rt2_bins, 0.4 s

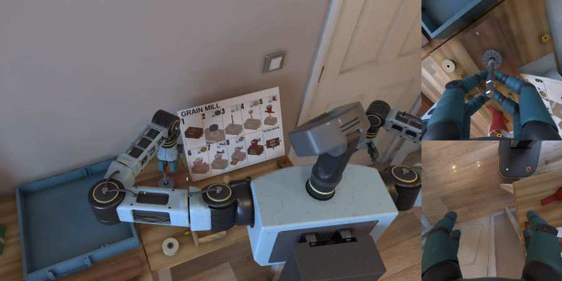R 349 -301 211, 0 0 -100, 0 100 0, 112, tips 19 -66 131, 19 66 131, -19 66 131, -19 -66 131. L 379 356 212, -3 1 -100, 96 -26 -3, 4, tips 19 9 130, 19 -11 130, -19 -5 128, -19 5 128. Base. Camera -388 331 1274, 63 -9 -77, -13 -99 2

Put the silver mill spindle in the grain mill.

0 128 128 128 128 128 128 0 128 128 128 128 128 128 128 128 128 128 128 128 128 128 128 128 128 128 255 128 128 128 128 128 128 128 128 128 128 128 128 128 128 128
